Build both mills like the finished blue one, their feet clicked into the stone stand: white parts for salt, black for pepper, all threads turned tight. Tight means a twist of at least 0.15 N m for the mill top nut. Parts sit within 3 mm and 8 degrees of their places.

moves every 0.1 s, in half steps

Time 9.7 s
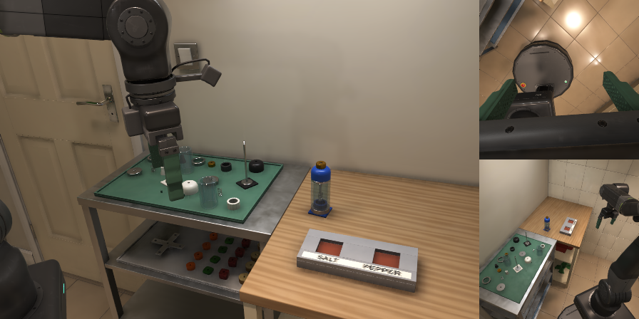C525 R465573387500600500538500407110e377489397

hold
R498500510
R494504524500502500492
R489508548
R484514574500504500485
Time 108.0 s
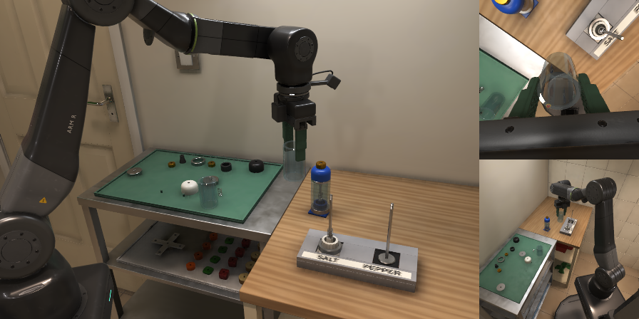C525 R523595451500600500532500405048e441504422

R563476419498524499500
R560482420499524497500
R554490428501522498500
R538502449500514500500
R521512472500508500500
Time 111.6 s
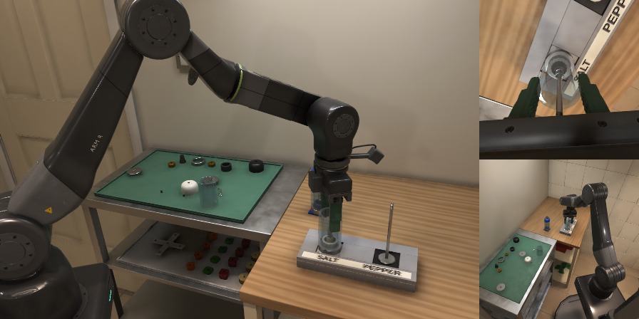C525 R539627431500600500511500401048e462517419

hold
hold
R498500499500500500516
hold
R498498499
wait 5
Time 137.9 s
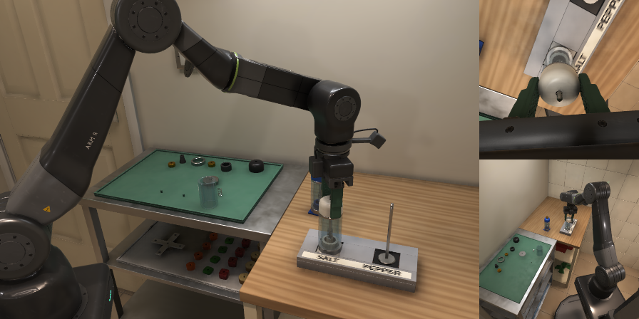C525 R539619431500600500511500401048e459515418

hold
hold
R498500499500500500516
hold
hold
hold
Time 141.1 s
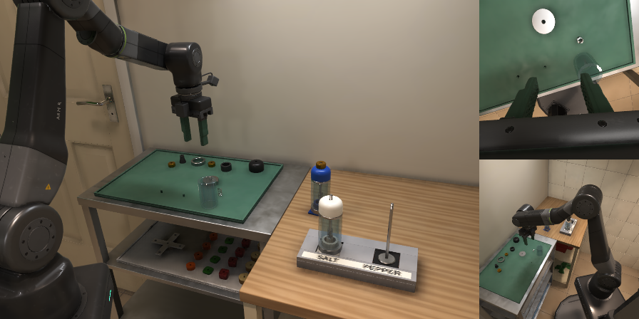C525 R461607508501600499578499438053e415503443

R443538578502480501500
R448542577502480501500
R450546578500480500500
R450548576500480500495
R453550575502480501500
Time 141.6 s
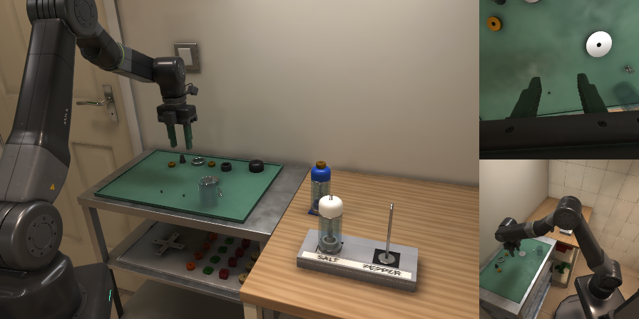C525 R445621533501600499590499456045e411513460

R456552574502482501497
R457554575502482501500
R457556575502482501500
R459554572502484501500
R464548565500484500497
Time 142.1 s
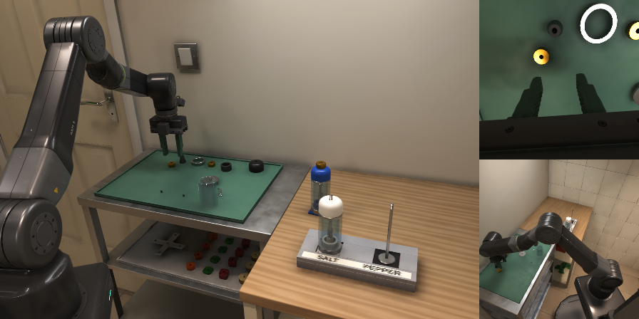C525 R434636553500600499596500471039e407529477

R474534548500488500500
R483520528502494501500
R492506512
hold
hold
hold
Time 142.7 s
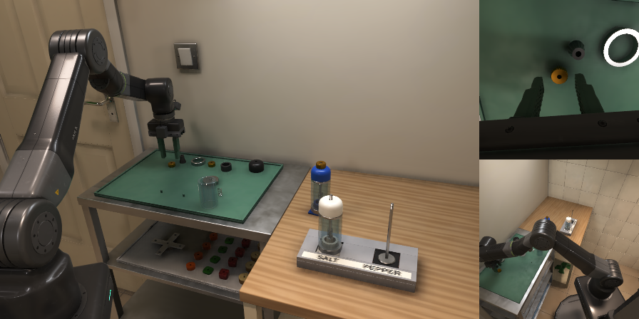C525 R431640559500600500597500475039e405536483

R499500497
hold
R499498497
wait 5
R502498496
hold
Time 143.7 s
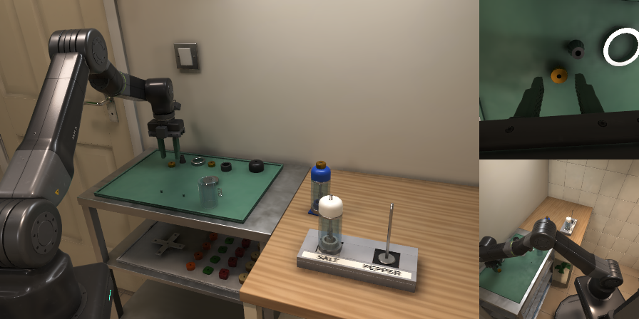C525 R431640559500600500597500475039e405536483

hold
hold
R501504498
R499512497
R499524497
R498530499
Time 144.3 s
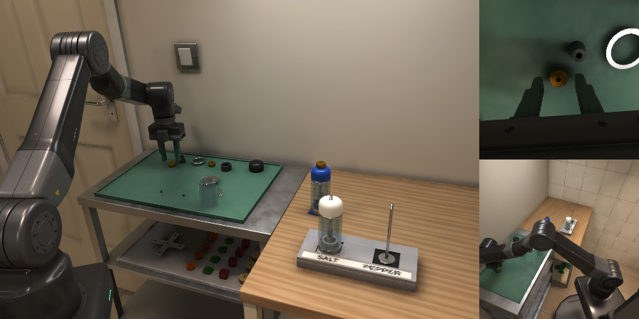C525 R431644559500600500597500475039e405537483

R498524499
R499516497
hold
hold
R501498498500498500461
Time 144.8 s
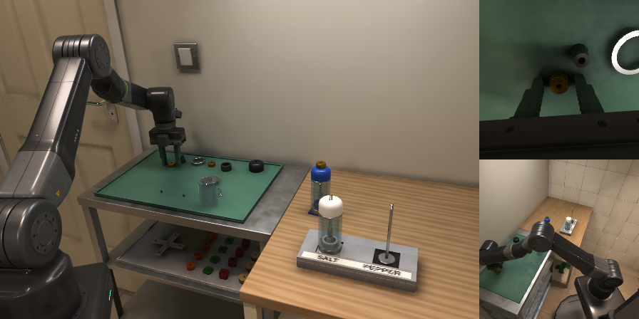C525 R431648559500600500597500475039e405539485

hold
hold
R498498499
hold
hold
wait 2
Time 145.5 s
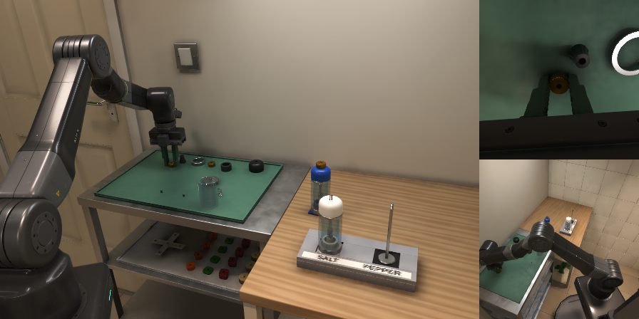C525 R431648559500600499597500476024e405540485

R503486493
R511474485500496500500
R526464466500486500500
R544460445500476500500
R557460431500472500500
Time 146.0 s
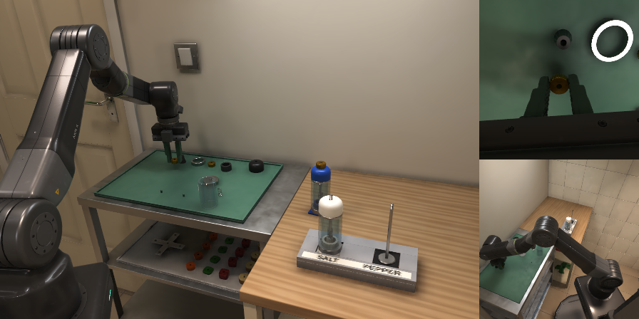C525 R437641552500600500599500486024e408532479

R560466424500468500500
R563470423500466500500
R566472422500468500500
R565474419498468499500
R564474421498466499500
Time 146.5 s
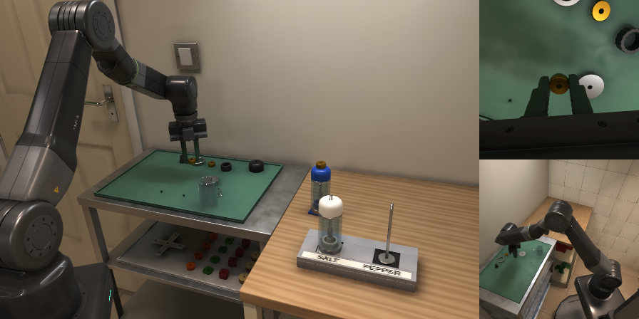C525 R453634533499600500599501514024e417520466

R564474421500466500500
R564474421500468500500
R564474421501468498500
R564474421499466497500
R564474421498466499500
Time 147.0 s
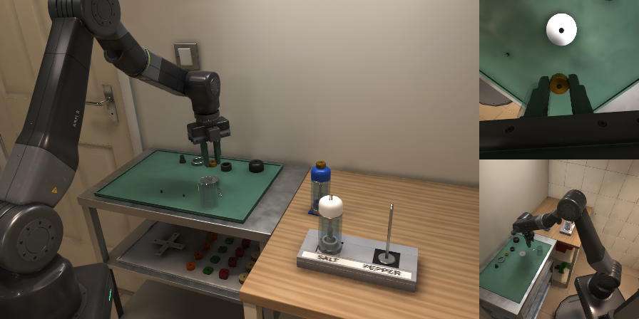C525 R470627512500600501589500545024e424512453

R564474421500466500500
R564474421500466500500
R564474421498468499500
R564476421498468499500
R564474421500466500500
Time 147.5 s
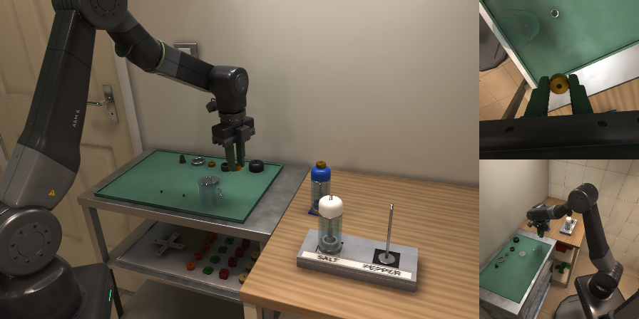C525 R490620489500600500568500573024e432507441

R564474421500466500500
R564474421501466498500
R564474421501466498500
R562474420498466499500
R562474420498468499500
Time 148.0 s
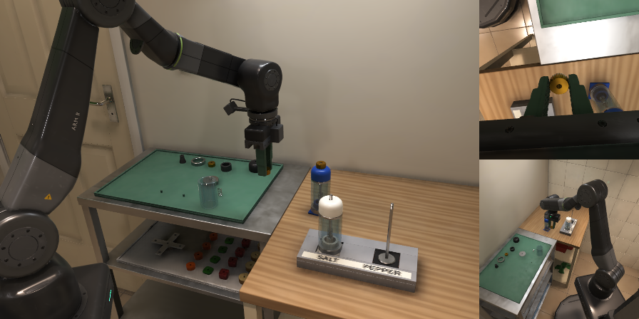C525 R508613467500600500541500591024e439506431

R564474421500468500500
R562474420500466500500
R564476421500466500500
R564478421501466498500
R563482423499466497500
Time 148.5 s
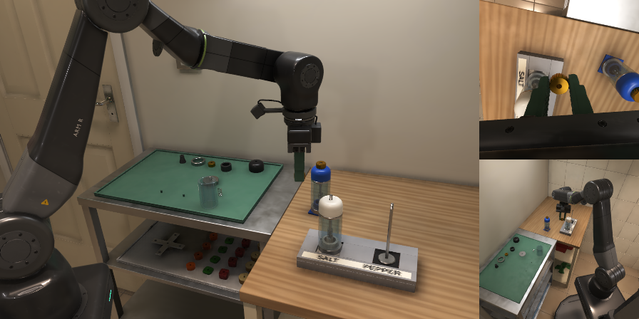C525 R527607446500600500510500599024e447507422

R560488426498468499500
R553494432500472500500
R537506453500480500500
R518512475500490500500
R506508492498496499500
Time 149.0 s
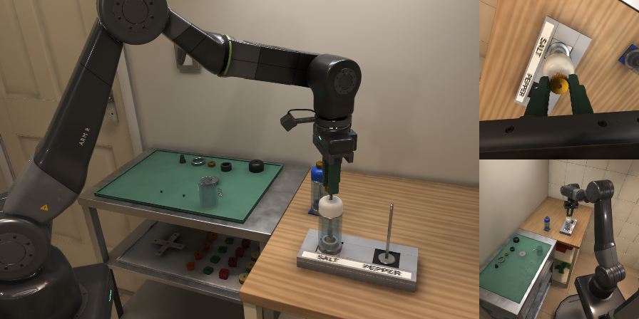C525 R539607431499600500488500599024e455511417

hold
R498500499
hold
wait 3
R496498500
hold
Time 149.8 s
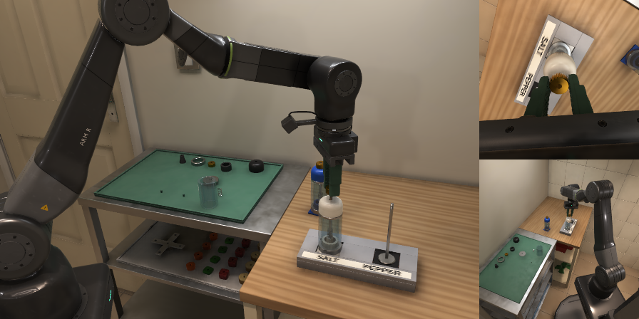C525 R539607431500600499488501599024e455511417

hold
hold
R498508499
R498516499
R498516499
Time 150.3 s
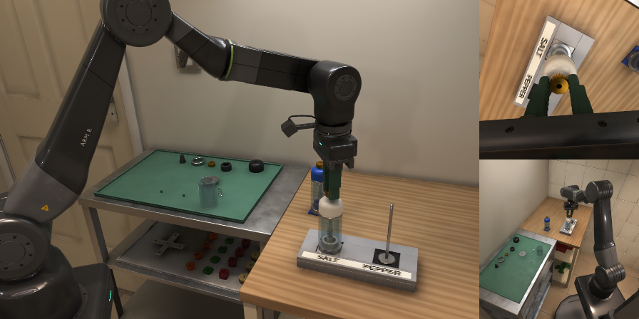C525 R539610431500600499488501599024e456512417

R498510499
R499504497501500498500
hold
hold
R498502499500546500500
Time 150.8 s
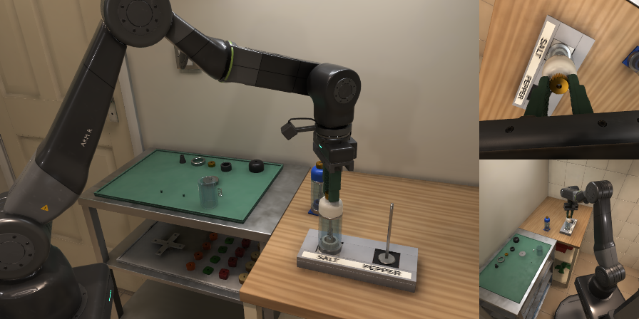C525 R539611431500600500492500600024e456512417

R498502499500592500500
R498504499501608498500
R499504497501610498500
R499504497500610500500
R499504497500610500500
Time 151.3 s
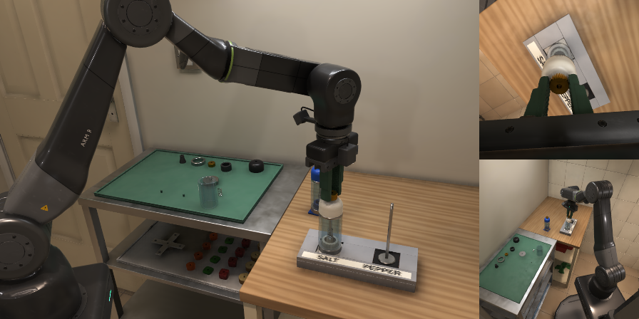C525 R539611431500600500581500559024e457512417

R499504497500610500500
R499504497500612500500
R497504497500612500500
R497504497500610500500
R496504498500610500500
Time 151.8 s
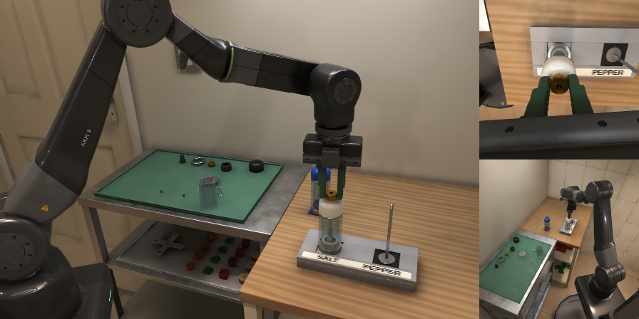C525 R539611431500600500592500460024e457512417

R496504498500610500500
R496504498500610500500
R497504497500610500500
R496504498500610500500
R496504498500612500500
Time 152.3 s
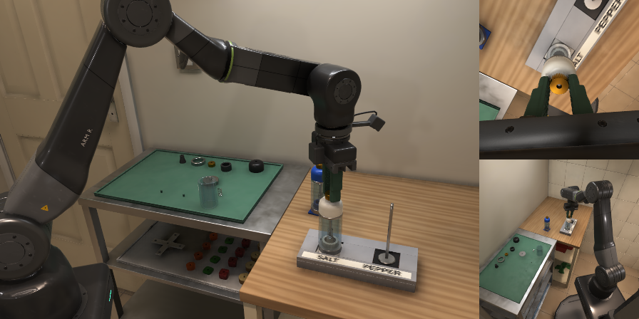C525 R539611431500600500511500401024e456512417

R496504498500612500500
R496504498500610500500
R496504498500610500500
R496504498500610500500
R496504498500610500500
